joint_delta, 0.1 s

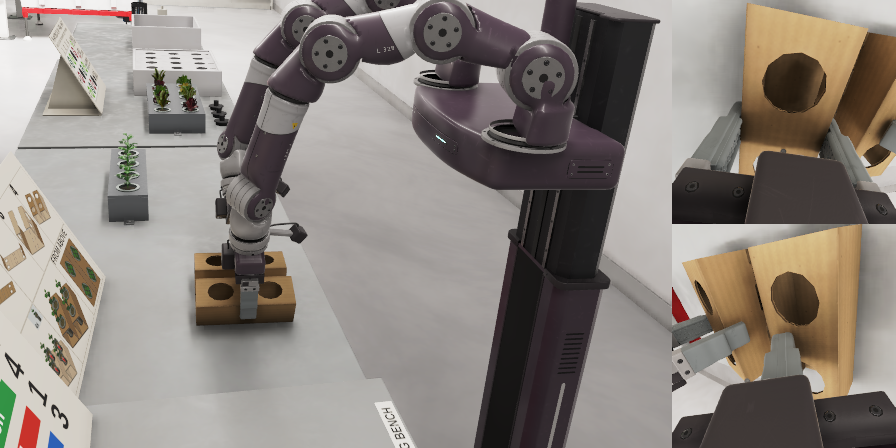R joints 4 66 37 57 61 41 -59, 472 -86 72, -1 58 -82, 1 -82 -58, 0. L joints -13 71 22 70 47 21 -32, 470 35 51, -1 -26 -97, 0 -97 26, 75. Torso joints 882. Base. Camera 572 1201 704, -20 -90 -39, -98 19 7

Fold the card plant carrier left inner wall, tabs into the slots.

R497509498495500498502500 L492502490507484494524497 B500500500
